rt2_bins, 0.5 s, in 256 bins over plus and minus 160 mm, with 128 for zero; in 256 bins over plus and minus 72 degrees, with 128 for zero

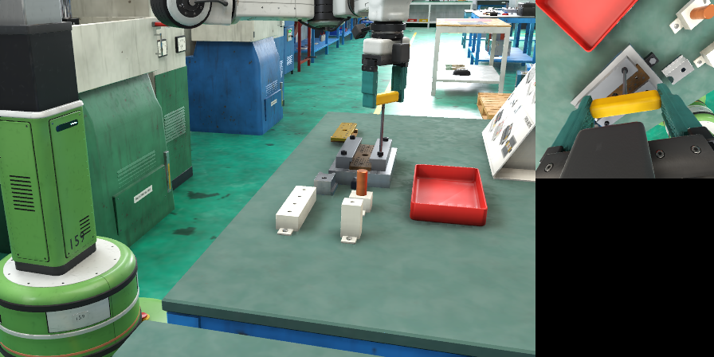R 792 -30 181, 0 0 -100, -52 -86 0, 83. Base. Camera 911 -1238 398, -28 91 -31, 96 29 -1

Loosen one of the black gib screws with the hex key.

0 127 128 128 128 128 232 56 128 128 128
